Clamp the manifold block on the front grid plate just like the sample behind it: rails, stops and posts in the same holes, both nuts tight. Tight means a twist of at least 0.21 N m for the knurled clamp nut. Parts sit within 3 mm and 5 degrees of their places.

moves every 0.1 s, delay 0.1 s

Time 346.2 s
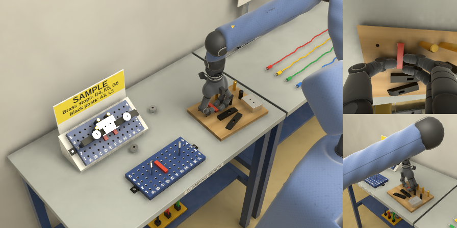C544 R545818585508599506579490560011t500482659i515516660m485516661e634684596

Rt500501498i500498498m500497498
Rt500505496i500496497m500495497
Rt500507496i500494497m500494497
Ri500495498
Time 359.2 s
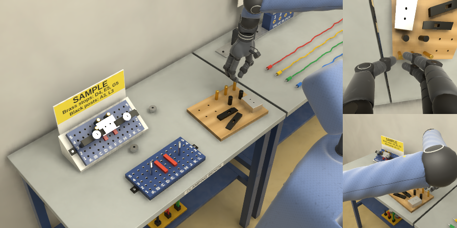C544 R569799617493600495419491442011t500482674i515515676m485515676e679692595

R500498499
Ri500502501
hold
R499498499
hold
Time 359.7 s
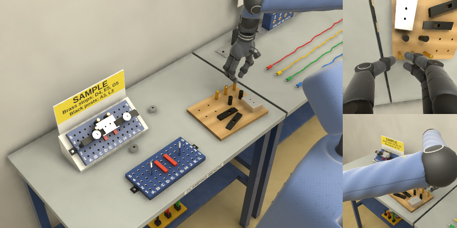C544 R569799617493600495419491442019t500479676i515520678m485520678e679692595

hold
R500498499
hold
R500500499
R499507499
R499514499
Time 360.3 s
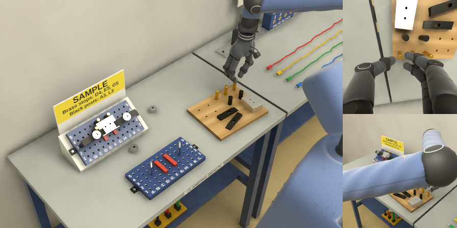C544 R569800617493600495419491442019t500479676i515520678m485520678e679693596

R499517499
R500516499t500503500i500496500m500497500
R500509498t500504500i500495500m500496500
R500503498i500495500m500496500
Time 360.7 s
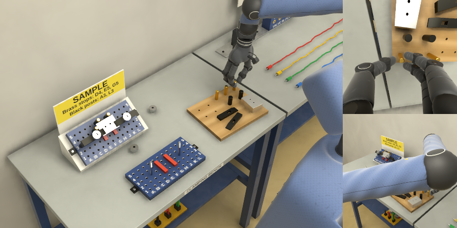C544 R568807617493600495419491442016t500480676i515518678m485519678e678696597

Rt500504500i500495500m500496500
Rt500504500i500495500m500496500
Ri500495500m500496500
Rt500504500i500495500m500496500
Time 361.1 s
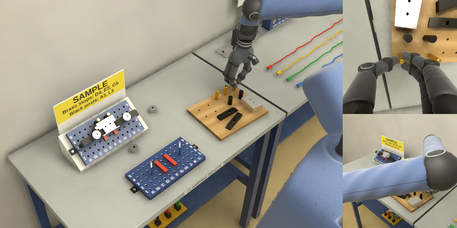C544 R568808617493600495419491442006t500485676i515512678m485514678e678697597

Rt500504501i500495500m500496501
Rt500499500m500496500
Rt500501500i500498500m500499500
R500495499t500503498i500497498m500498498
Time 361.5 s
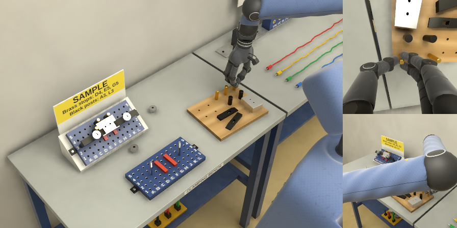C544 R568808617493600495419491442002t500486677i515509679m485510679e678697597

R500491499t500506498i500496498m500497498
R500485498e499494498
R500481498e499491497
R500474498e500489496
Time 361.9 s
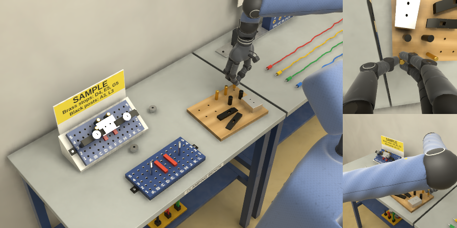C544 R569804617493600495419491442000t500488676i515508678m485510678e678695597

R498470496502501500500
R489468484510502503500
R479469469517502506500
R471475457520502509500e498485494
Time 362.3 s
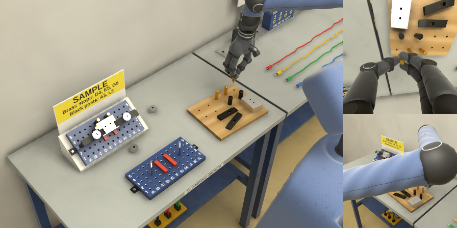C544 R565792613490599505418494443000t500488676i515507678m485510678e680690594

R465483452518503510500e486485497
R462489450514503510500e475487500
R462493450509503509500e468488502
R462496450503503508500e464489502
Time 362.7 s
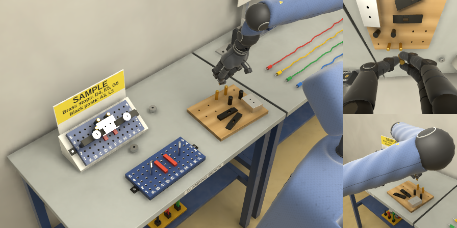C544 R550785594477593529416497445000t500488676i515507678m485510678e673682593

R462496451499502507500e462491501
R462497451496502505500e459491500
R462497451495502505500e458493499
R461499451495502505500e457496499
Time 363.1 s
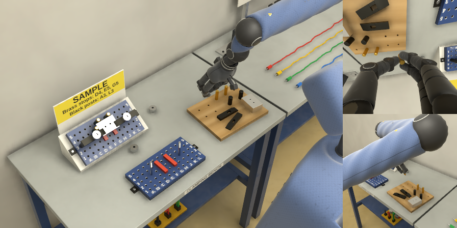C544 R534784574471591529415489449000t500488676i515507678m485510678e654676592

R462500451494502504500e457498498
R462501451494502504500e455499497
R462502452493502503500e455500495
R462505452491501500500e452503493
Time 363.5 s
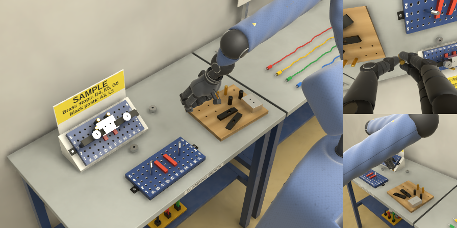C544 R517785553466591524414480453000t500488676i515507678m485510678e633672590

R462509452489501497500e450508493
R462513454488501493500e447512493
R464518457488501490500e445516492
R470522465489501490500e452520493
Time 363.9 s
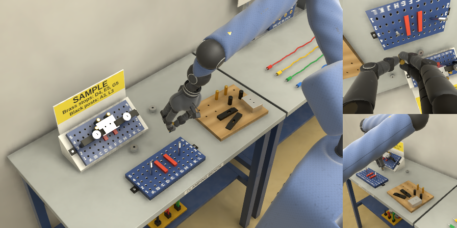C544 R501790534474596510411480459000t500488676i515507678m485510678e609673586

R479525475491501491500e462522495
R489522486494500493500
R495517493496500495500
R499509497498500497500
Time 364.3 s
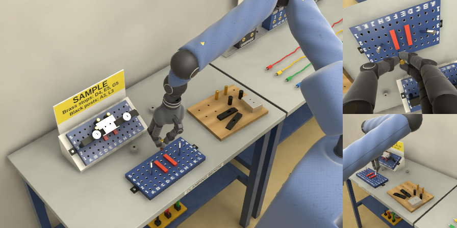C544 R493801525486599499409487462000t500488676i515507678m485510678e591680583

hold
hold
hold
R500501500
R500503501
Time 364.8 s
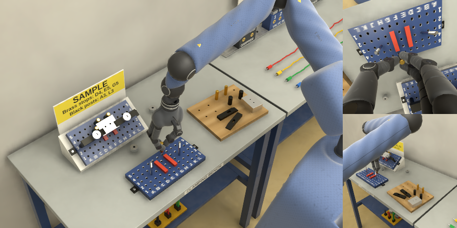C544 R493802524488599498408488462000t500488676i515507678m485510678e589683583

R500505501
R500506500
R500508498
R500509498
